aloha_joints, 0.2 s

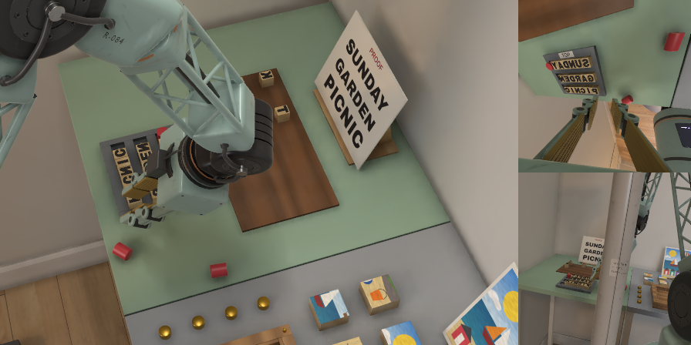R joints -17 32 124 39 51 1, 479 310 80, -42 38 -82, -33 -91 -25, 35. Torso joints 16. Camera 397 -495 1274, 20 55 -81, 94 -33 1
[-0.297, 0.563, 2.156, 0.678, 0.888, 0.011, 0.20, 0.016]

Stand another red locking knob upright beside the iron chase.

[-0.191, 0.592, 2.222, 0.782, 0.927, 0.165, 0.20, 0.016]
